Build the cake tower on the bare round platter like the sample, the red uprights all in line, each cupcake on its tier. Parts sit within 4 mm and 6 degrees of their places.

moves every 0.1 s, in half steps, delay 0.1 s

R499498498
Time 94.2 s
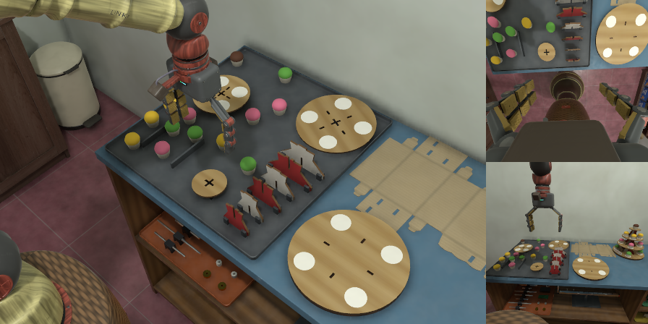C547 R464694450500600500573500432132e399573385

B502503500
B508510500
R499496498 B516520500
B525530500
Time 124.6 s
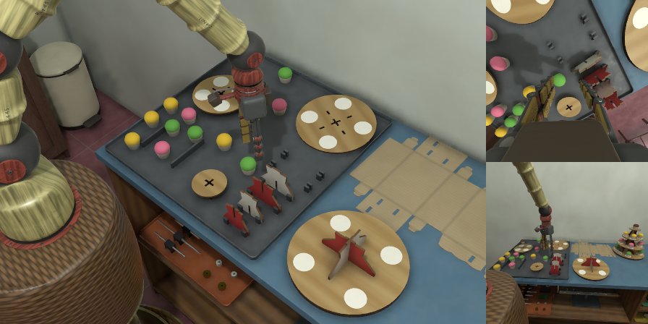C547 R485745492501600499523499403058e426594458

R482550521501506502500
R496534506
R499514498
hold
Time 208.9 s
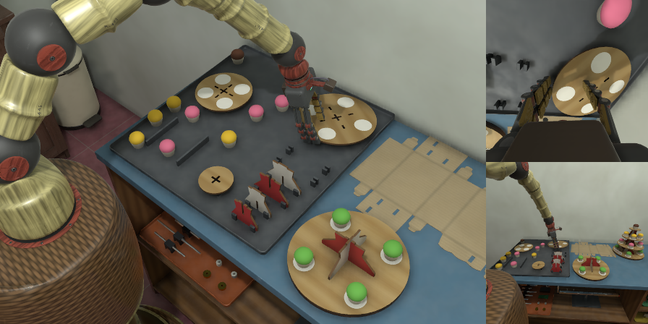C547 R527763523527596505537485592071e447621478

hold
R501496502
hold
R501488502500502494500
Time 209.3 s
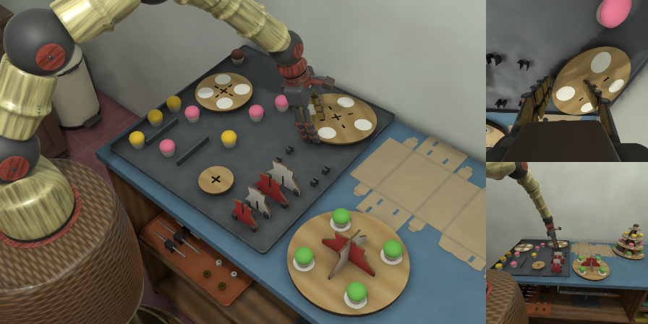C547 R528763523528596504537486592071e447621478

R501480504499504490500
R503476508496508489500
R507474508497514491500
R511474507497518492500
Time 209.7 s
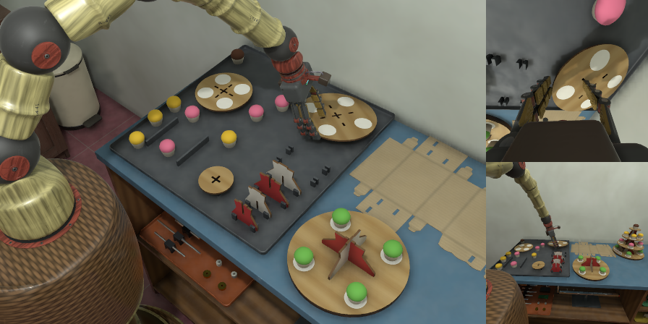C547 R528760524534594499542485589071e444620479

R513472508500520494500
R513472508500522494500
R515472508498526494500
R517472507498528494500
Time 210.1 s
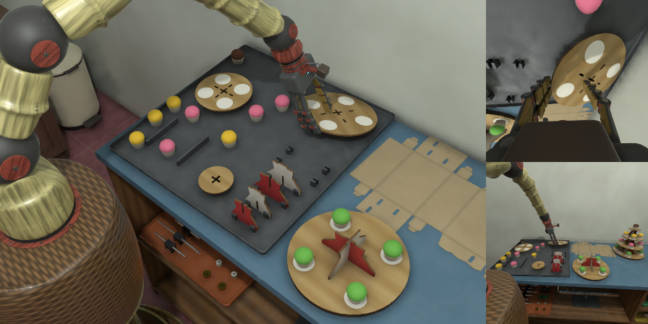C547 R530755525536593492556485581071e443620482

R519472506497528492500
R518472504496526489500
R516470503494526487500
R513470500492526488500
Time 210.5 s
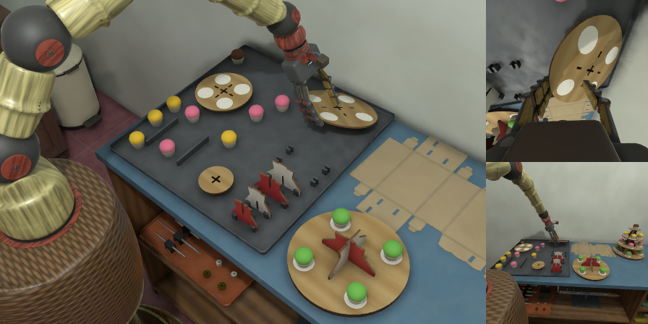C547 R534750526538590481570485570071e443623485

R511470501492526488500
R509472501492524488500
R507470502492520490500
R505472503492514490500
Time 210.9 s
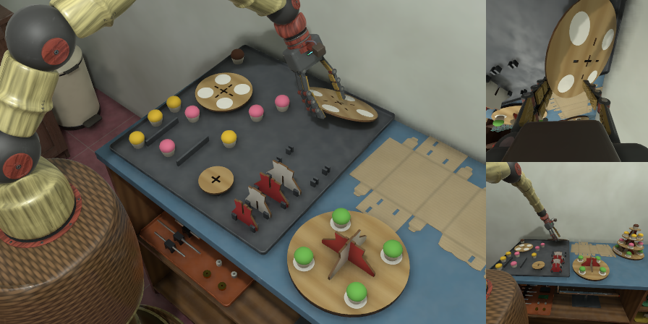C547 R536745527541586470580483558070e442625489

R505472503495510491500
R504474505
R506476506502502499500
R506480506508498504500
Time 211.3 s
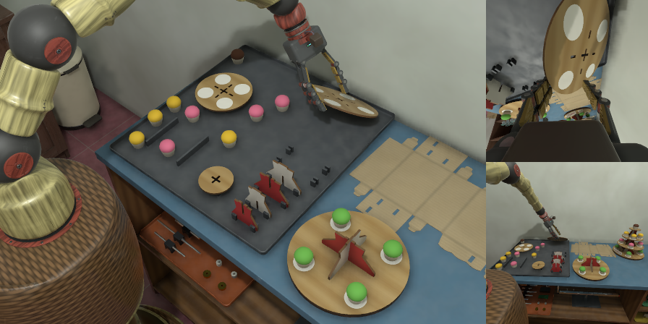C547 R537740528542584466582481555070e442625490

R508484504511496507500
R508482504513494508500
R508484506513494508500
R508484506516492509500
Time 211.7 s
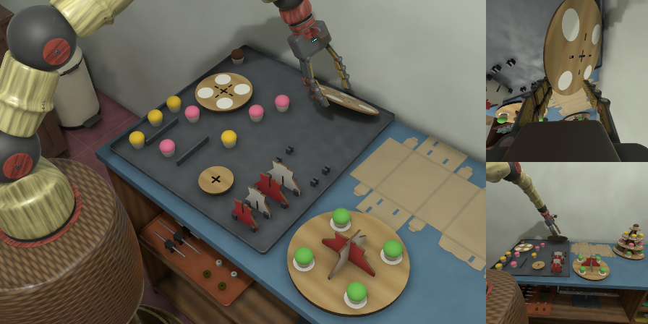C547 R539737530539589475581481556070e442622487

R506488504517492511500
R505490503517490513500
R503494503518488515500
R504494505517488513500
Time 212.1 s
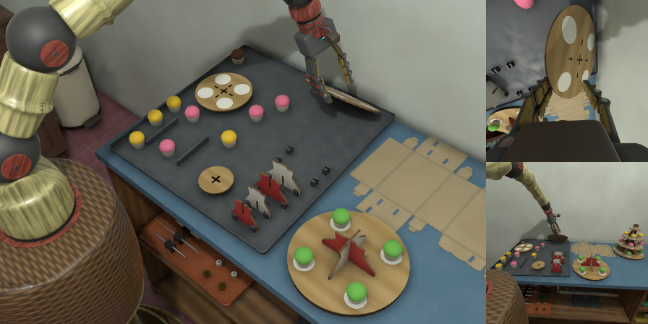C547 R540736531532594488578481559070e445619482

R504492505517488511500
R501494502512490511500
R500496500509494508500
hold
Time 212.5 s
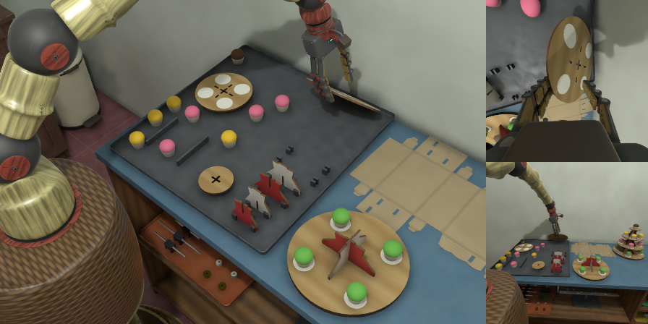C547 R541736531525597498576482563070e447618479

R498496501
hold
hold
R498494501502498499500
R499492503504496499500
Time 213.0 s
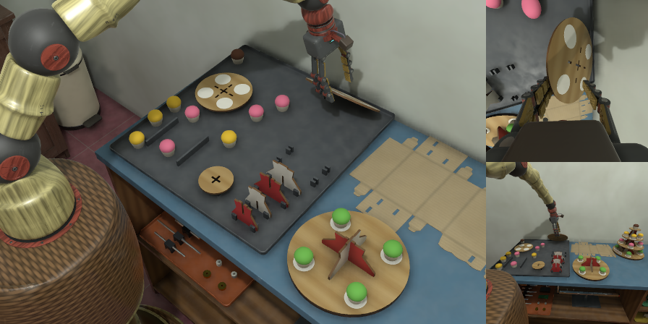C547 R541736532525597500575481563070e447618478

R501490504505494496500
R502486506506494494500
R501482510510492492500
R502482512512490492500
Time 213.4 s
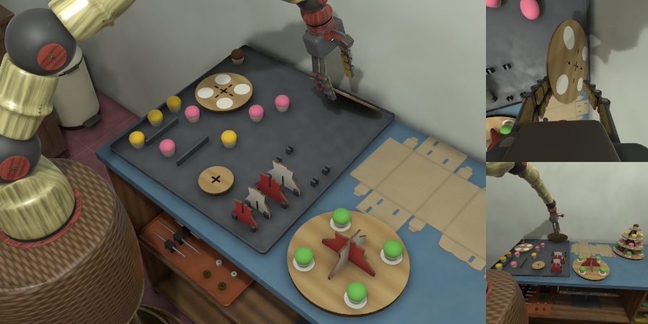C547 R542733533528596505571475565070e446616477

R504480511511490490500
R504478511511492488500
R505478513508492485500
R505478513505494484500
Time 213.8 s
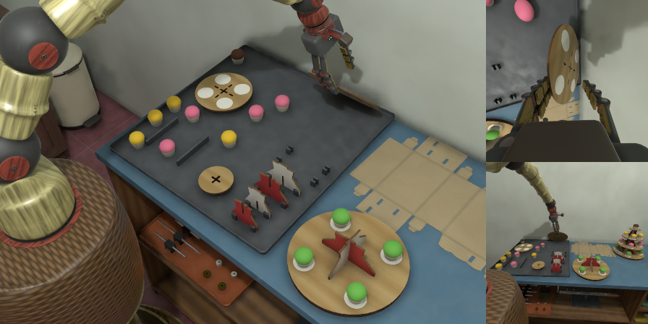C547 R543730536536592514565465568070e443612475

R505480513501498485500
R506480513499500484500
R505482513494504483500
R504484511492506482500
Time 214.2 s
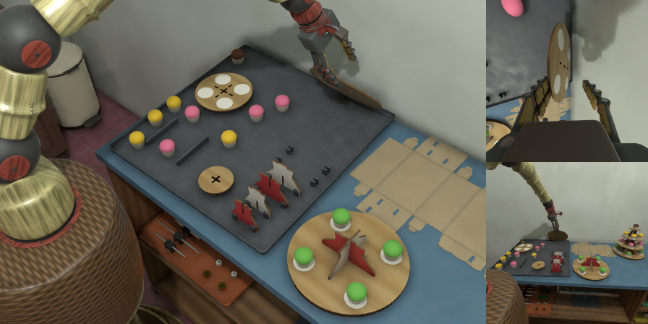C547 R545727539546588514560458568070e440611476

R505486509488508483500e495516529
R504490507484508484500e498522532
R504492507485508488500e502524531
R501498502489506491500
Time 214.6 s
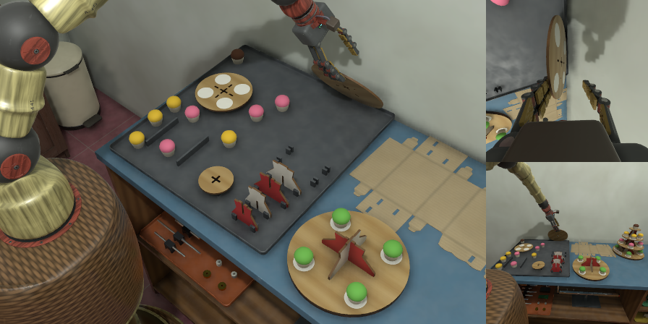C547 R546725541555583503559458569070e438613481

R500494500
hold
hold
R499496498500500500460
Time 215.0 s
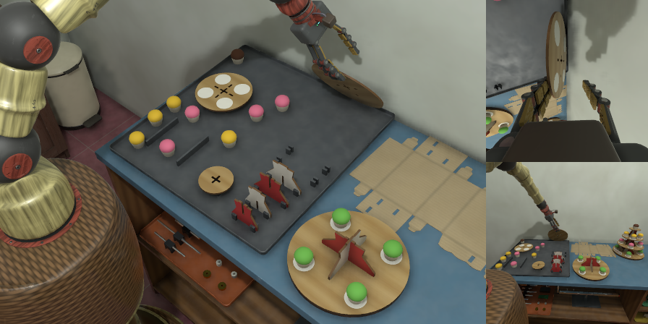C547 R546725541557582500559459569070e437614482

R499496498500500500460
R499496498500500500460
hold
R497496499500500500460
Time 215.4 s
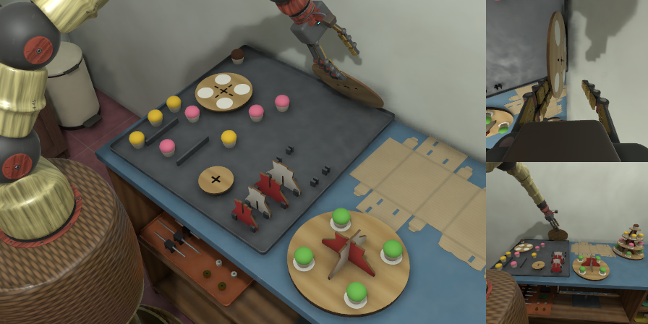C547 R546725541557582500559459569060e437614482

R497496499500500500460
R497498499500500500460
R499498498500500500460
R499496498500500500466
